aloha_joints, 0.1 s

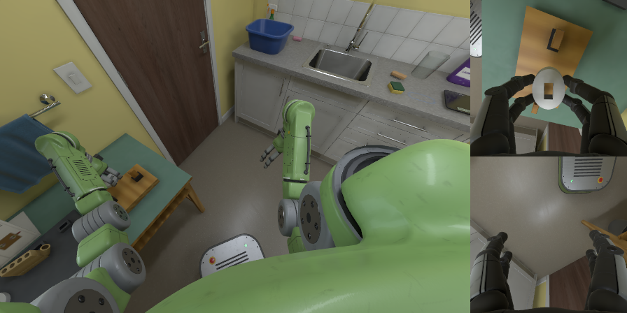R joints 26 -41 94 65 105 165 -11, 381 -342 218, 0 0 -100, 0 100 0, 126, tips 18 -74 147, 18 74 147, -18 74 147, -18 -74 147. L joints 21 27 28 53 126 140 -23, 581 394 154, -1 1 -100, 61 79 0, 41, tips 19 29 146, 18 -28 146, -18 -29 146, -18 29 146. Torso joints 732. Base. Camera 99 -24 805, 51 -20 -84, -36 -93 0
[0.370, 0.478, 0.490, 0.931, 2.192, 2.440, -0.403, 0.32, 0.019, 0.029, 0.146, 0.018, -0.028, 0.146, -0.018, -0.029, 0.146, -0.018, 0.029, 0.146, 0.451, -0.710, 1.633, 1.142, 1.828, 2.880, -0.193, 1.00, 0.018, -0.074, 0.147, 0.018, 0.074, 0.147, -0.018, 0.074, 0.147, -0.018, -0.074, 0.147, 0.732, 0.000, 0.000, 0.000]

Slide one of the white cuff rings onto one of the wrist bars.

[0.299, 0.509, 0.469, 0.905, 2.229, 2.399, -0.462, 0.20, 0.019, 0.010, 0.140, 0.018, 0.000, 0.136, -0.018, 0.000, 0.136, -0.018, 0.000, 0.135, 0.451, -0.711, 1.633, 1.142, 1.829, 2.880, -0.194, 1.00, 0.018, -0.074, 0.147, 0.018, 0.074, 0.147, -0.018, 0.074, 0.147, -0.018, -0.074, 0.147, 0.732, 0.000, 0.000, 0.000]
